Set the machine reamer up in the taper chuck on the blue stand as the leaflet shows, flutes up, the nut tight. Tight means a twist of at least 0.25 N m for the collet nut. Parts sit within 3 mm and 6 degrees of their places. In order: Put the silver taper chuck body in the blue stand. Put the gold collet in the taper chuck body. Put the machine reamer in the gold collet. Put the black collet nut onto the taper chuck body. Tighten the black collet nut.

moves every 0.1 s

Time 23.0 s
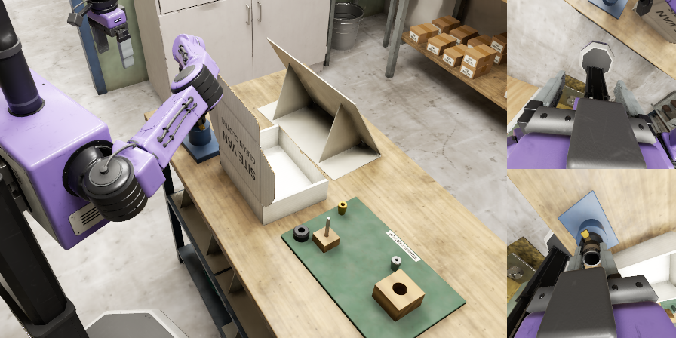C544 R454732555500600499598500520032e468654475 L412663523500600500573500432094e332615546

R500511499
R500506500
R499502501
hold
hold
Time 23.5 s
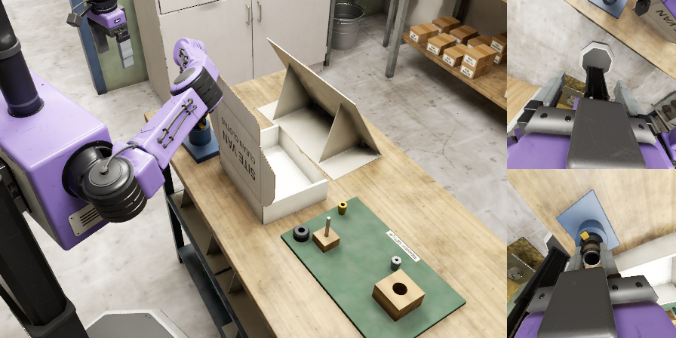C544 R454734554500600500598500520032e468655475 L412663523500600500573500432094e332615547

R499504501500500500516
hold
hold
hold
R500498499e502501499
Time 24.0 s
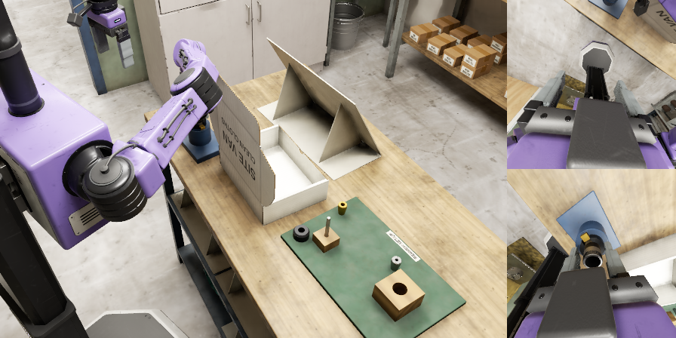C544 R454735555500600500598500520048e468656476 L412663523500600500573500432094e332615546

R500490499e504498497
R500480499
R498464498
R492452496
R477457487
